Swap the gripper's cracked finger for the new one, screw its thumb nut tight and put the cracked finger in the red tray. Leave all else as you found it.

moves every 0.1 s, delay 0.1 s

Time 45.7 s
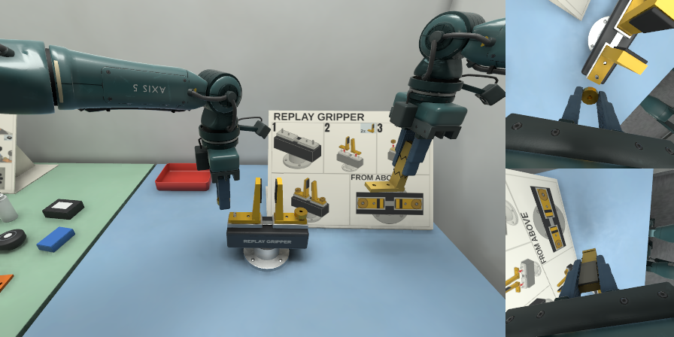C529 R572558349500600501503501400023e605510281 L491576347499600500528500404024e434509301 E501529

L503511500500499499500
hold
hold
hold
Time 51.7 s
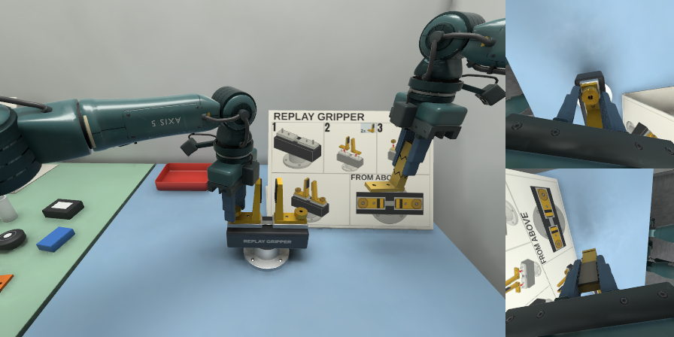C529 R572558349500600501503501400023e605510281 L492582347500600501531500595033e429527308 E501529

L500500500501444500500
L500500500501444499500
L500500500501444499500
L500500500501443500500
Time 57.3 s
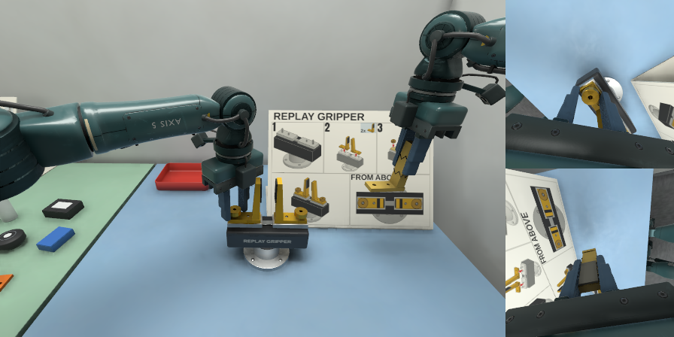C529 R572558349500600501503501400023e605510281 L492582347499600500568501574033e429529308 E501529

L500500500501444500500
L500500500501444500500e501491498
L500500500501444500500
L500500500501444500500
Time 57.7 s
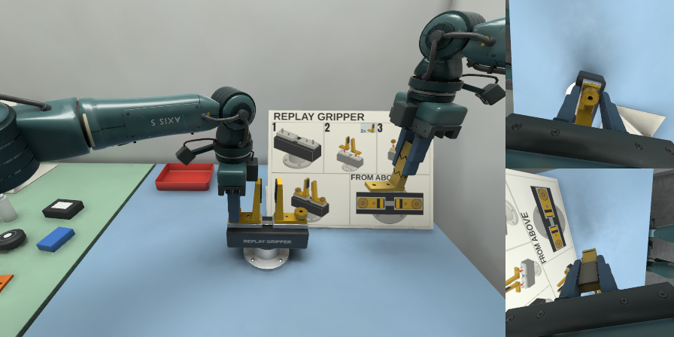C529 R572558349500600501503501400023e605510281 L492583347500600500479500598033e429525307 E501529

L500500500501444500500
L500499500502444500500
L500499500502444500500
L500500500501443499500
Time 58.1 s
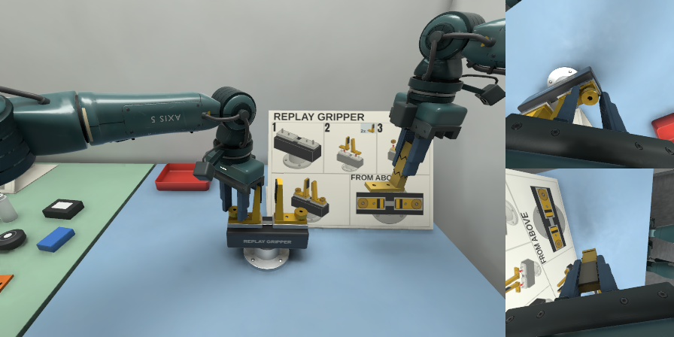C529 R572558349500600501503501400023e605510281 L492583347499600500419499558033e430524307 E501529

L499500500501443499500
L499500501501444500500e503490497
L500500501501444500500
L500499500501444500500
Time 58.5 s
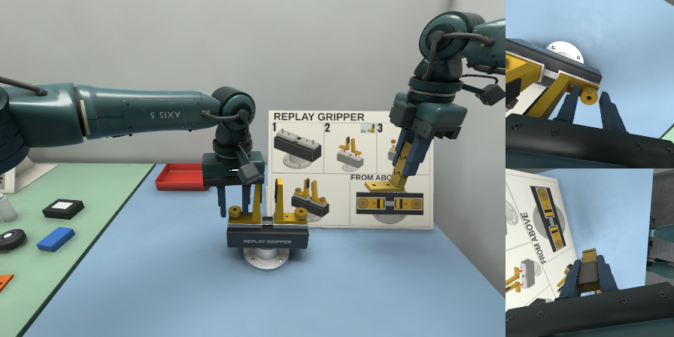C529 R572558349500600501503501400023e605510281 L492583348499600500403499477033e430520306 E501529

L500500500501444499500
L500500500501444499500
L500500500501444500500
L500499500501444500500
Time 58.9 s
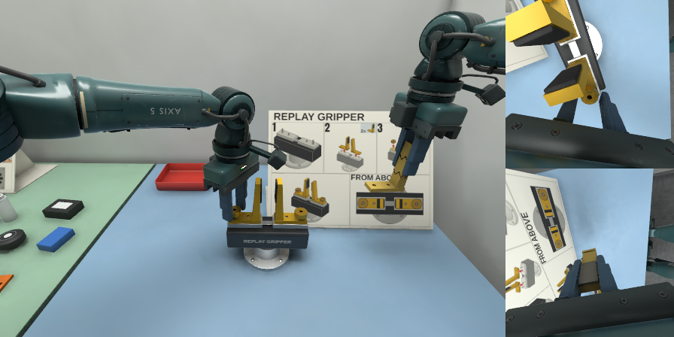C529 R572558349500600501503501400023e605510281 L492583347500600500452500412033e431517305 E501529

L500499500501448499495
L499500500501468499500
L499501500500494500490e502496499
L500501500499522501500
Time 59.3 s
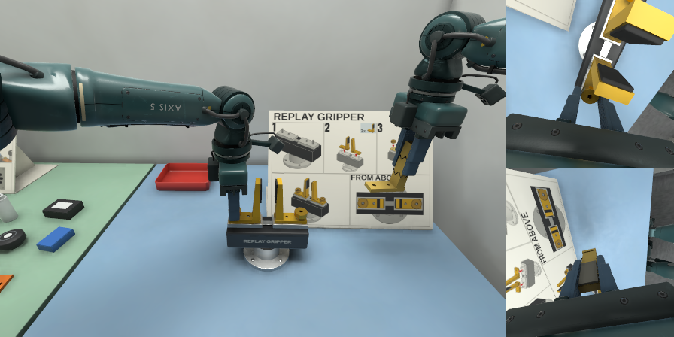C529 R572558349500600501503501400023e605510281 L492583347500600500508500400026e433514304 E501529

L500500500499544501500
L500500500499553500500
L500501500499555500492
L500501499499556501500
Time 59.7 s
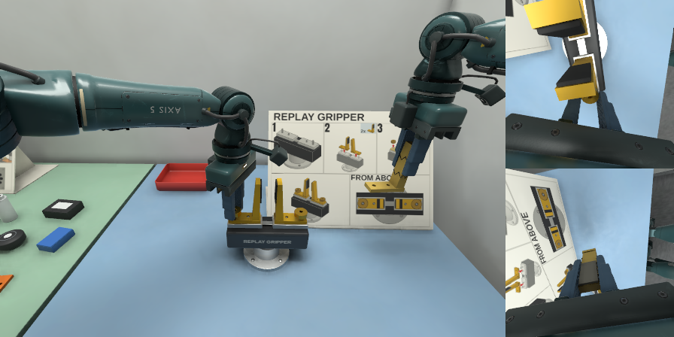C529 R572558349500600501503501400023e605510281 L492583348500600501448500414025e432516304 E501529

L500501499499557501500
L500501499498557501504
L500501499498556501500
L500501498498556501500
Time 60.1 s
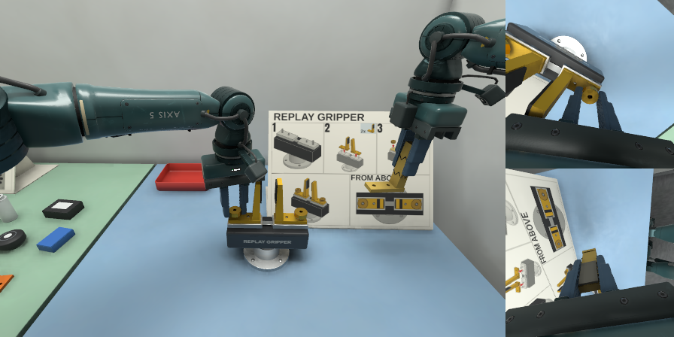C529 R572558349500600501503501400023e605510281 L492583348500600501402500482025e430520306 E501529

L499501498499556501500e500505502
L499501498499557501500
L499501498499556502500
L499501498499556502500
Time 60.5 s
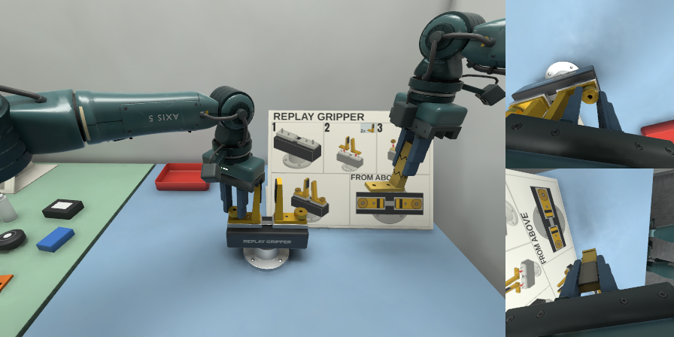C529 R572558349500600501503501400023e605510281 L492583348501600501422500562025e429523307 E501529

L499501498499557502500
L499502498498557501500
L499502499498556501500
L499502499498556501500e501503501
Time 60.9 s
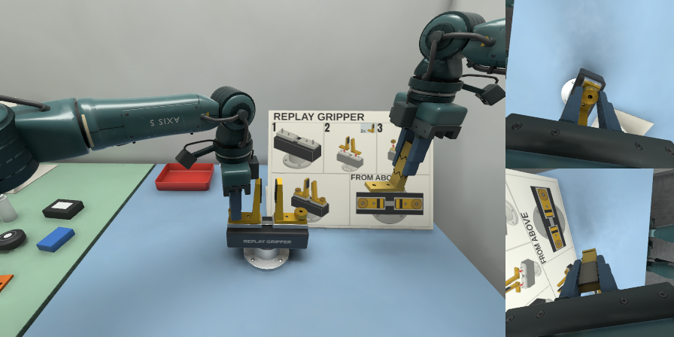C529 R572558349500600501503501400023e605510281 L492583348500600501505499600025e429527308 E501529

L499502499498556501500
L499502499499556501500
L499502499499556501500
L499502499498556502500
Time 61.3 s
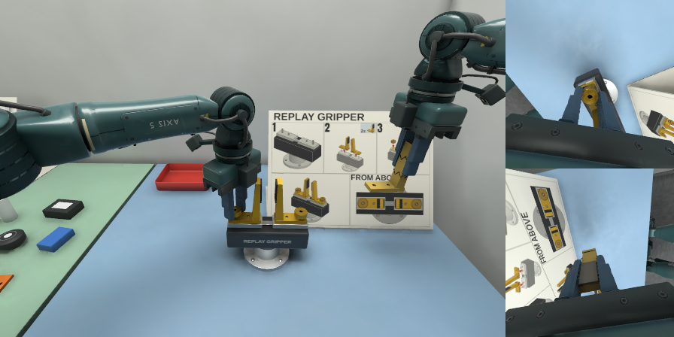C529 R572558349500600501503501400023e605510281 L492583348501600501571499570024e429528308 E501529

L499502500498556502500
L499502500499556501500
L500502500499556501500
L500502500499557501500e502501501
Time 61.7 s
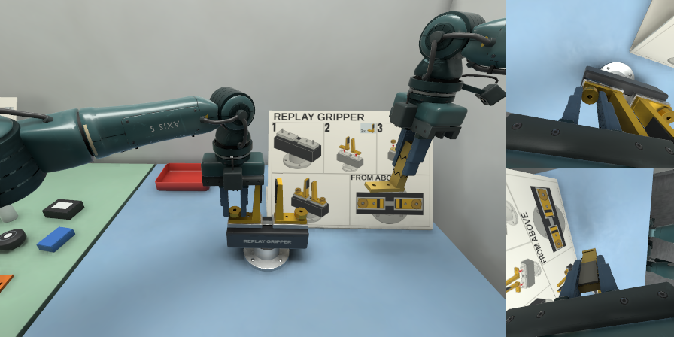C529 R572558349500600501503501400023e605510281 L492583348500600501599500484025e428531309 E501529

L500502500499553501500
L500502500499533501500
hold
hold
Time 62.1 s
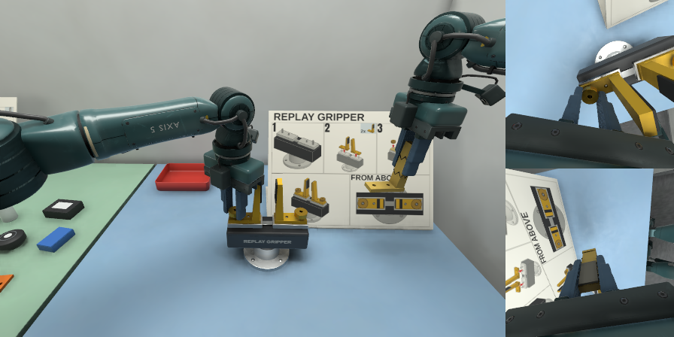C529 R572558349500600501503501400023e605510281 L492583348500600501578500438025e428532309 E501529

hold
L500500500500500500500
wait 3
L500501500500476500510
L500501500500452500509
L501500500501444500500
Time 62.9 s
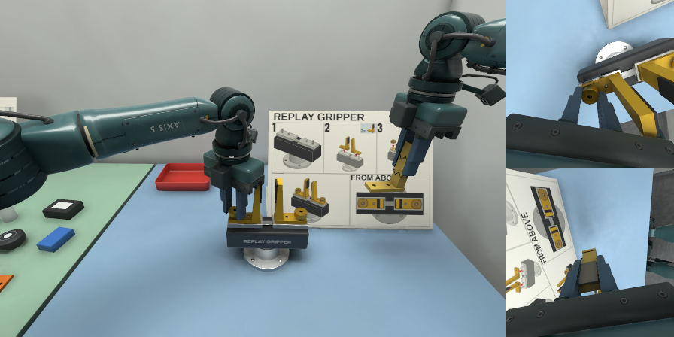C529 R572558349500600501503501400023e605510281 L492583348500600500586500449030e428532309 E501529

L501500500501444500500
L500500500501444500500
L499500500501444500500
L500500500501444500500
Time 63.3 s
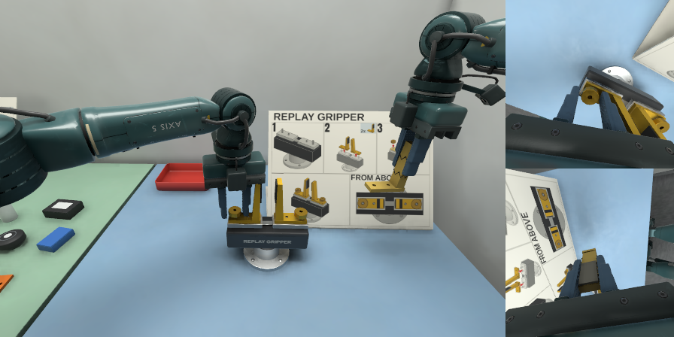C529 R572558349500600501503501400023e605510281 L492583348499600500595501530033e429530308 E501529

L500500500501444499500e499492498
L500500500501444499500
L500500500501444500500
L500500500501444500500
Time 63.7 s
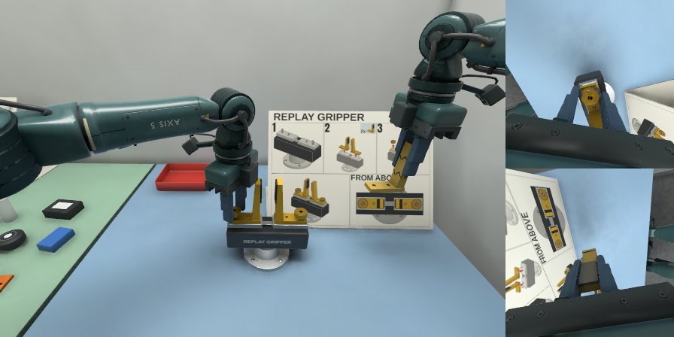C529 R572558349500600501503501400023e605510281 L492583348500600500541500591033e429528308 E501529

L500499500501444500500
L500500500501443500500
L500500501501443500500
L500500501502444500500
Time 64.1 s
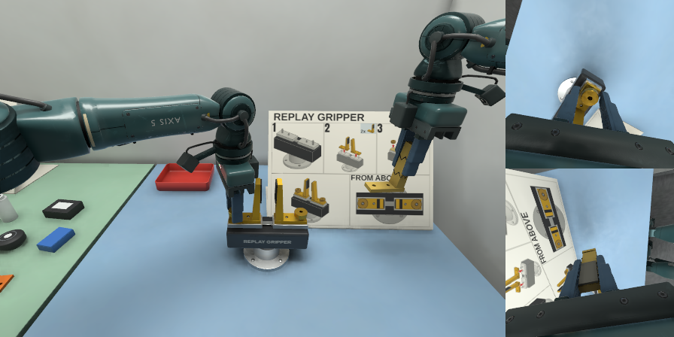C529 R572558349500600501503501400023e605510281 L492583348500600500459500591033e429526307 E501529

L500500500502444500500e501491497
L500500499501444499500
L499499500501444499500
L499500500501444500500
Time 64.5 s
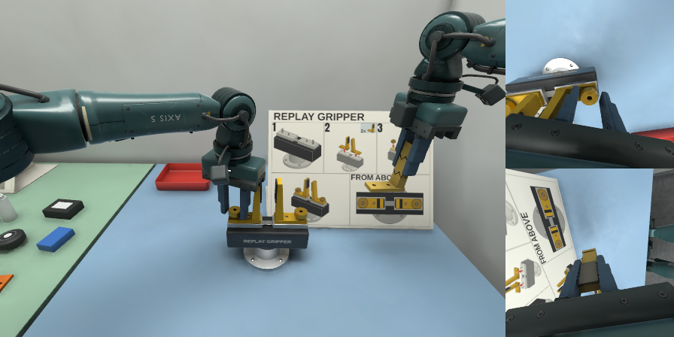C529 R572558349500600501503501400023e605510281 L492583348500600500405500530033e430523307 E501529

L500500500501444500500
L500499501501444499500
L500499501501444499500e503490497
L500500500501443500500
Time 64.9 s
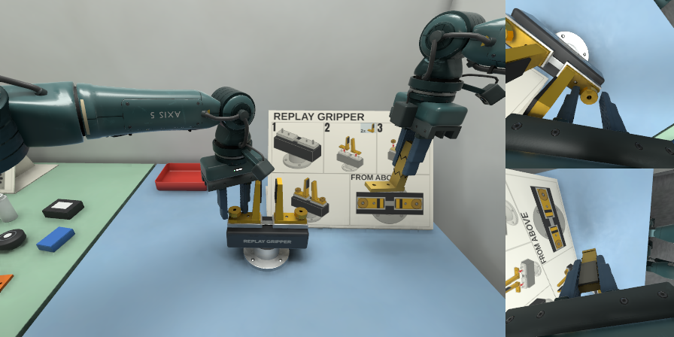C529 R572558349500600501503501400023e605510281 L492583348500600500420500440033e431519305 E501529

L500500500501444500500
L500500500501444499500
L500499500501448499495
L500500500500468500500
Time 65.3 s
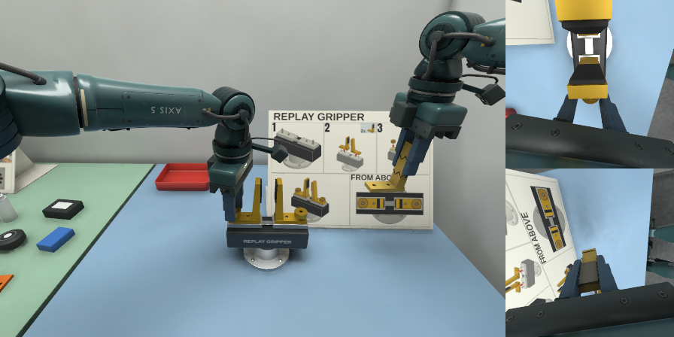C529 R572558349500600501503501400023e605510281 L492583348500600500492500400033e432515304 E501529

L500500500500494500486
L499501500500522500500
L499501501499544500500
L500501500499553501500
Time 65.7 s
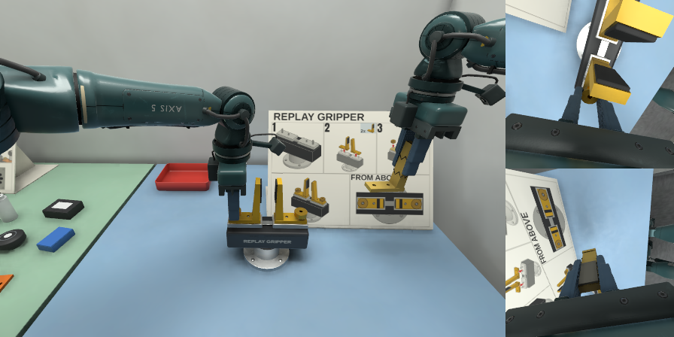C529 R572558349500600501503501400023e605510281 L492583348500600500487500401025e432516305 E501529

L500501500499556501493
L500501500499557501504e498506502
L500501500498556501500
L499501499498556501500
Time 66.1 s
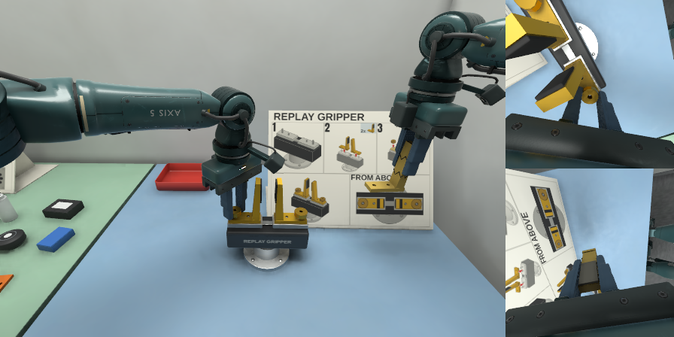C529 R572558349500600501503501400023e605510281 L492583348500600501424501435024e431519305 E501529

L499501499498556501500
L499502499499556501500
L499502499499557501500
L499502499498557502500
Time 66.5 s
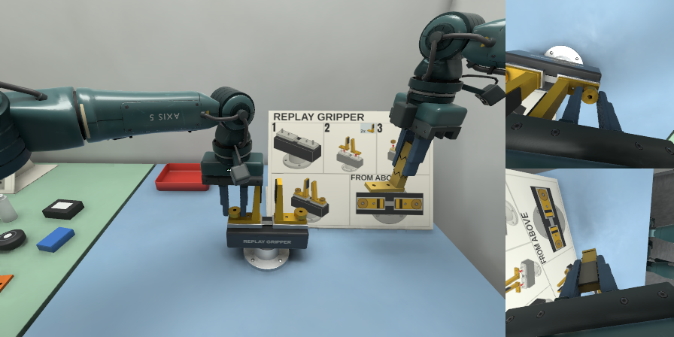C529 R572558349500600501503501400023e605510281 L492583348500600501401500514024e429523306 E501529

L499502499498556502500
L499502499499556501500e500503501
L499502499499556501500
L499502499499556501500
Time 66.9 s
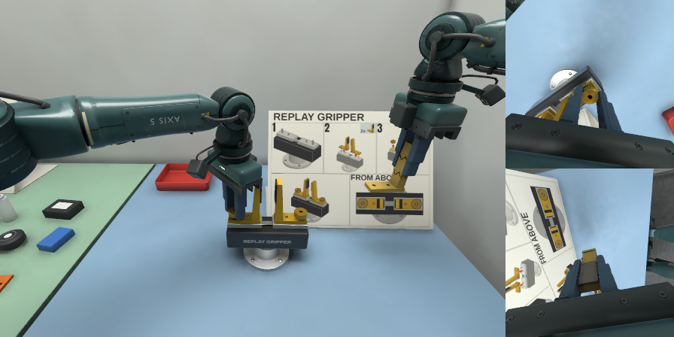C529 R572558349500600501503501400023e605510281 L492583348500600501445500584024e429525307 E501529

L499502499499557501500
L499502499498556502500
L499502499498556502500
L499502500498556501500
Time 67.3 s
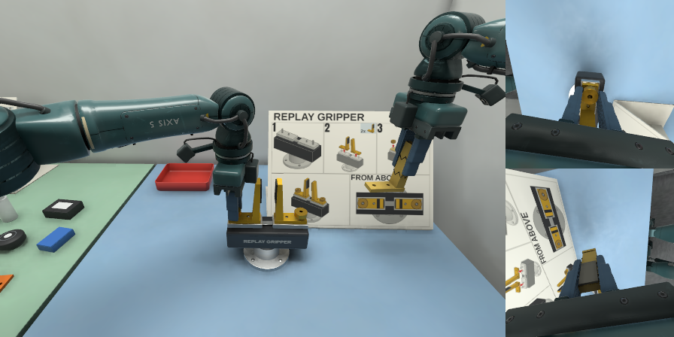C529 R572558349500600501503501400023e605510281 L492583348500600501526499597025e429528308 E501529

L499502500498556501500
L499502500498556501500
L499502500498557501500e500502500
L499502500499557501500
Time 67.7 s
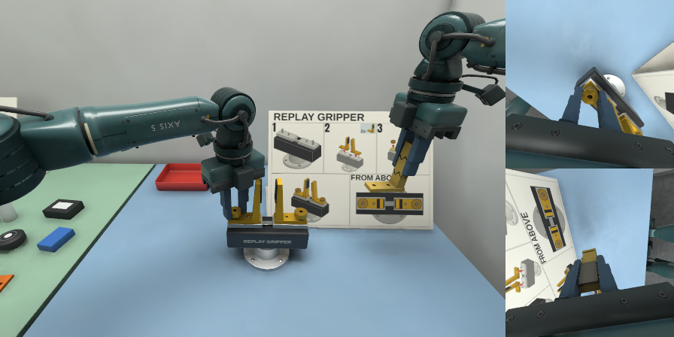C529 R572558349500600501503501400023e605510281 L492583348500600501589500545024e429530308 E501529

L499502500499556501500
L500502500498556501500
L500502500498552501500
L500502500499532501500
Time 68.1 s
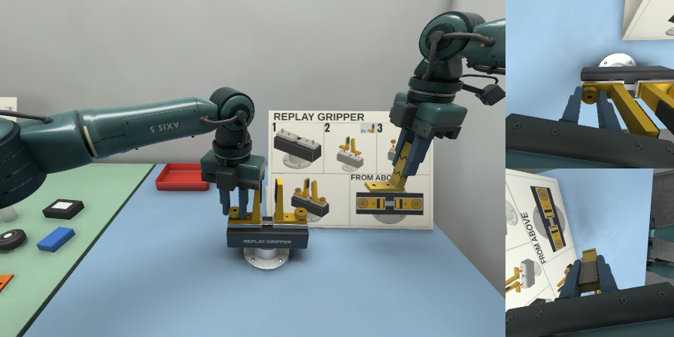C529 R572558349500600501503501400023e605510281 L492583348500600500593500462025e428532309 E501529

L500502500500512501500
hold
hold
L500500500500500500500
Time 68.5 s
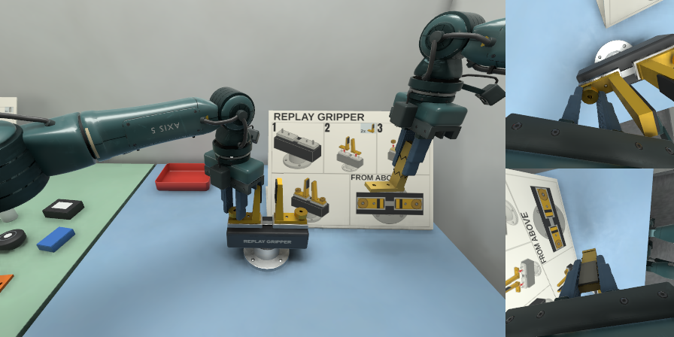C529 R572558349500600501503501400023e605510281 L492583348500600500578500437024e428532309 E501529

hold
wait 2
L500501500500475501510
L500501500501451501509
L500501500501444500500
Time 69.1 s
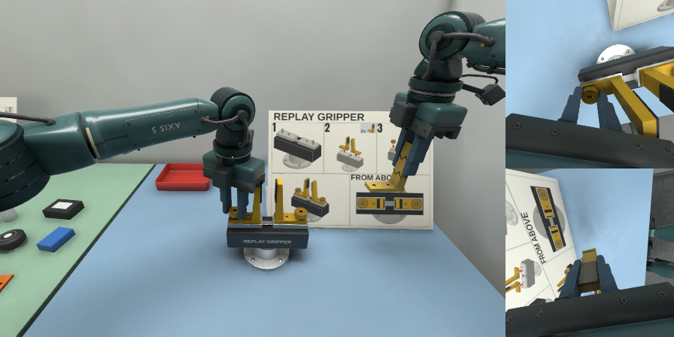C529 R572558349500600501503501400023e605510281 L492583348499600500595501468033e429532309 E501529

L501500500501444499500
L500500500501443500500
L500500500501442500500
L500500500501443500500
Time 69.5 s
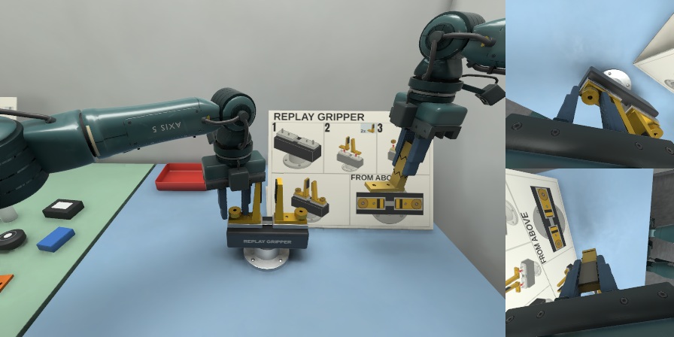C529 R572558349500600501503501400023e605510281 L492583348499600500586501550033e429531308 E501529

L500500500501443500500e500493498
L500500500502443499500
L500500500502443500500
L500500500501443500500
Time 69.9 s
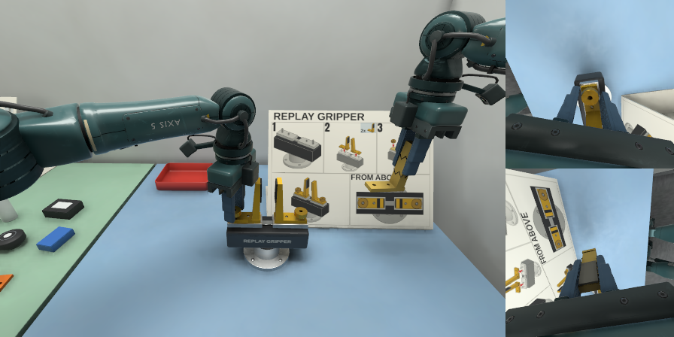C529 R572558349500600501503501400023e605510281 L492583348500600501529500596033e429529308 E501529

L500500500501443499500
L500499500501443499500
L499499500501443500500
L500500501501443500500e502491498
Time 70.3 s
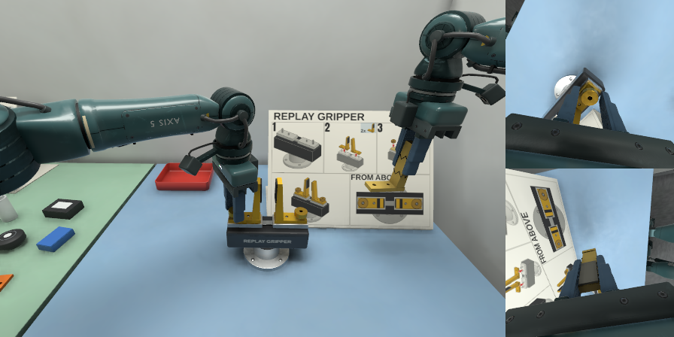C529 R572558349500600501503501400023e605510281 L492583348500600500446500584033e429527308 E501529

L500501500501443500500
L500500500501444500500
L500500500501443499500
L500499500501443499500
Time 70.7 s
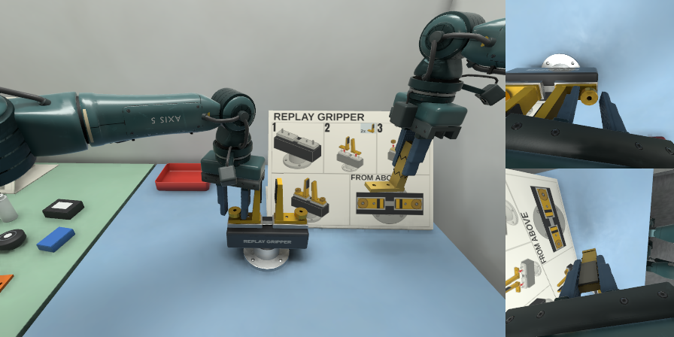C529 R572558349500600501503501400023e605510281 L492583348500600500400500504033e430523307 E501529

L500499500501443500500
L500500500501443500500
L500500500501447500495
L499500500501468500500
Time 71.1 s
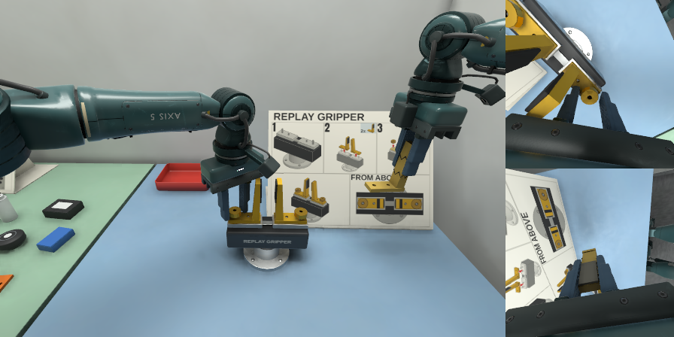C529 R572558349500600501503501400023e605510281 L492583348500600500423500436033e430521306 E501529

L500500501500493500482
L500501500499521500500
L500501500499542500500e499503501
L500501500499552501500
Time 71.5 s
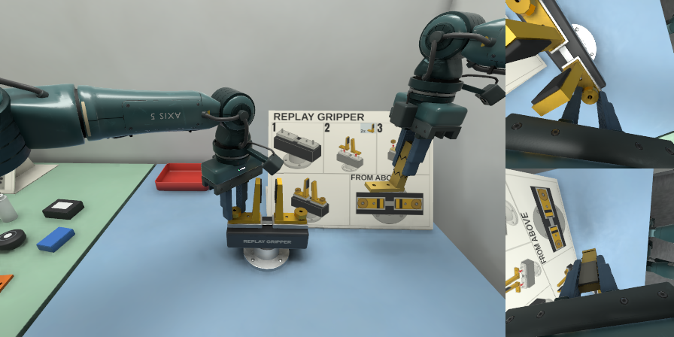C529 R572558349500600501503501400023e605510281 L492583348500600500421500439025e430521306 E501529

L499501499499554501500
L499501499499554501500
L499501499499554501500
L499501499499555501500
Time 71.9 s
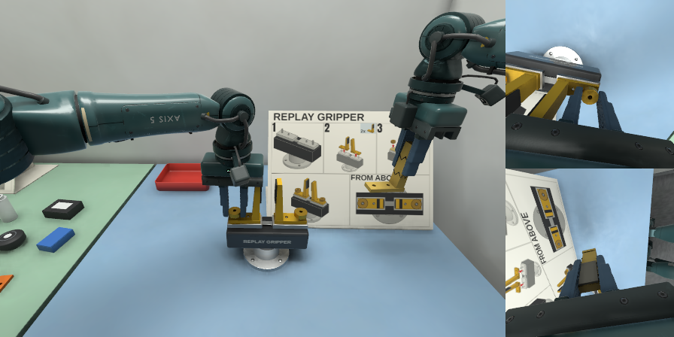C529 R572558349500600501503501400023e605510281 L492583348500600501401500514024e430523307 E501529

L499501499499555501500
L499501499498554501500
L499501499498554501500
L499501499499554501500
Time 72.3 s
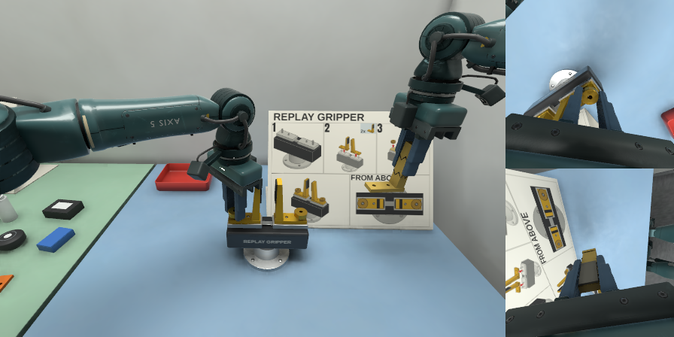C529 R572558349500600501503501400023e605510281 L492583348500600500443500582024e429527308 E501529

L499501499499554501500e500501500
L499501499499554501500
L499501499498552501500
L499501500498542501500
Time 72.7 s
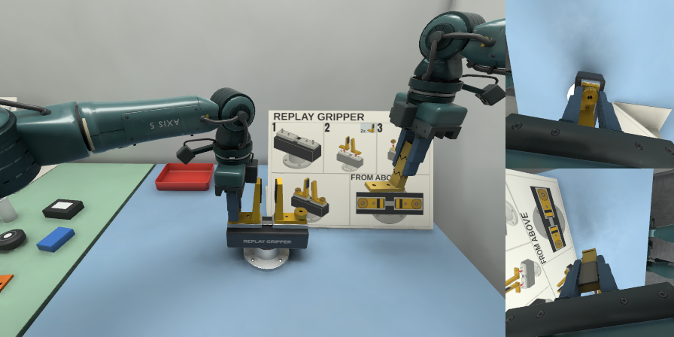C529 R572558349500600501503501400023e605510281 L492583348500600501520499598024e429528308 E501529

L499501500499531501500
L499501500499526501500
L499501500499525501500
L499501500499525501500
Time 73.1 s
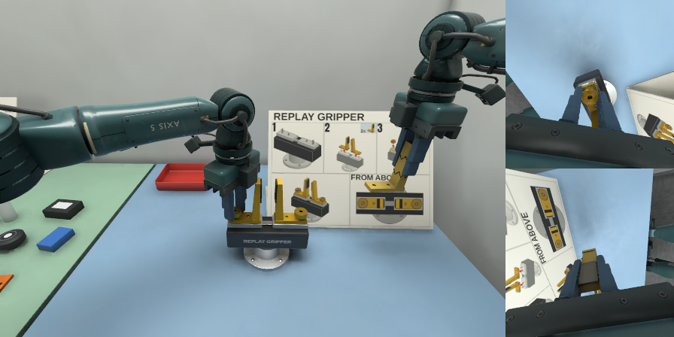C529 R572558349500600501503501400023e605510281 L492583348500600501563499578024e428530308 E501529

L499501500499524501500
L499501500499518501500
L500500500500499500500
hold
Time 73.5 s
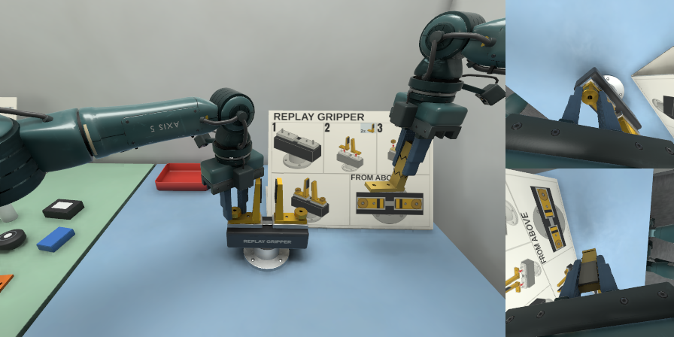C529 R572558349500600501503501400023e605510281 L492583348501600501581499558024e428531308 E501529

hold
hold
hold
L500500500500505500500
L500500500500510500500
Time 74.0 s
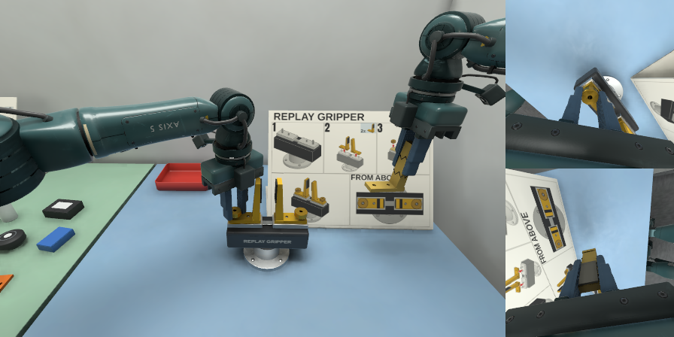C529 R572558349500600501503501400023e605510281 L492583348501600501579499562024e428531308 E501529

hold
L500500500500504500500
hold
hold
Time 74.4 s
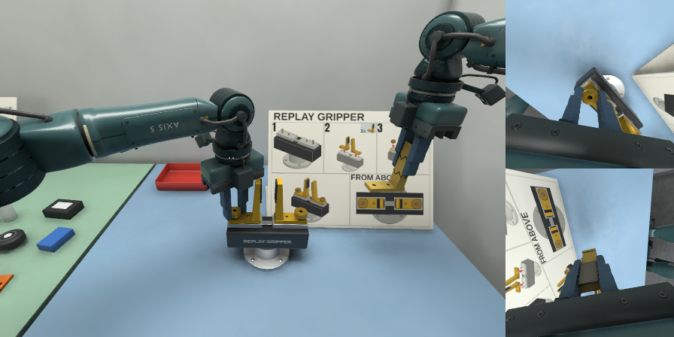C529 R572558349500600501503501400023e605510281 L492583348501600501583499556024e428531308 E501529

L500500500500502500511
hold
hold
hold
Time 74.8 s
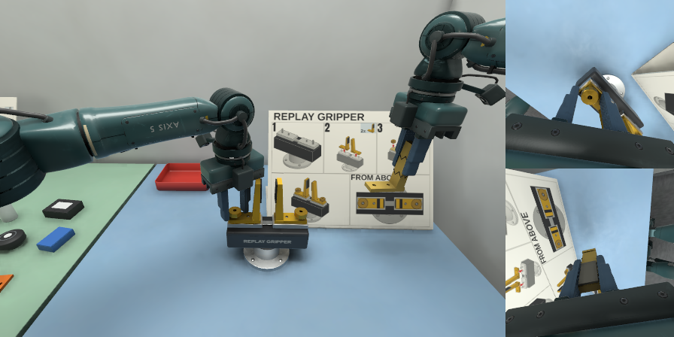C529 R572558349500600501503501400023e605510281 L492583348501600501584499555035e428531308 E501529

L500492500
L499478500
L490467497499500500506
L473463493
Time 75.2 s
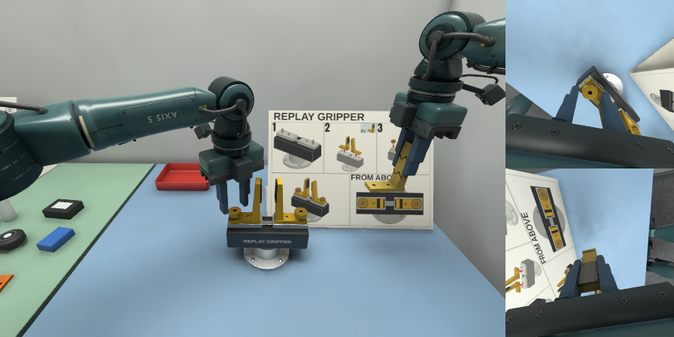C529 R572558349500600501503501400023e605510281 L492577348501600501584499554035e428529308 E501529

L461465491500500500509
L457469490
L464476491
L475484494
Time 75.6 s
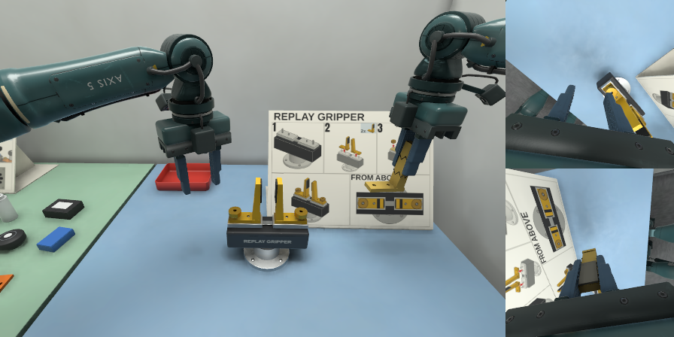C529 R572558349500600501503501400023e605510281 L475562344501600501584499554048e416523303 E501529

L485491496499500501500
hold
L499500500499500500503
hold
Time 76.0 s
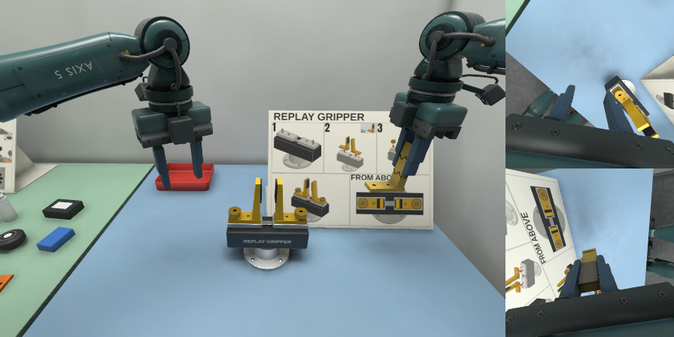C529 R572558349500600501503501400023e605510281 L470559343500600500584500554049e411521300 E501529

L500500500500500500500
hold
hold
hold
B501501503
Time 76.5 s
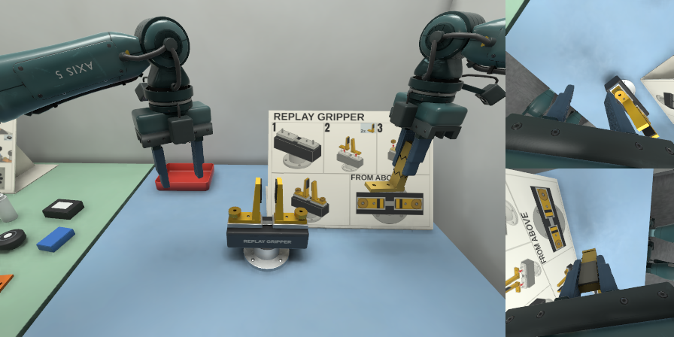C529 R572558349500600501503501400023e605510281 L470559343500600500584500554051e411521300 E501529

B503504510
B507508521
B511513533
B515517545
